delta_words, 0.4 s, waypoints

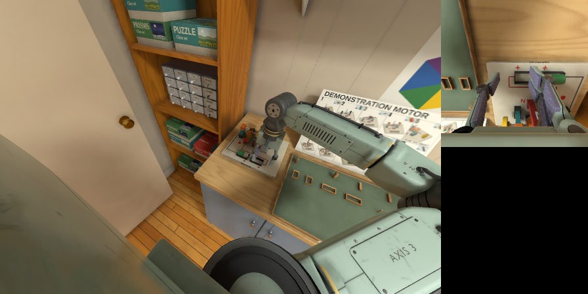R 180 477 390, 0 100 1, -86 0 52, 57. Base. Camera 562, 0 72 69, 100 0 0

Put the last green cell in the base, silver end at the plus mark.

R right 100 near 102 tipaway 0 open 3 B500500500
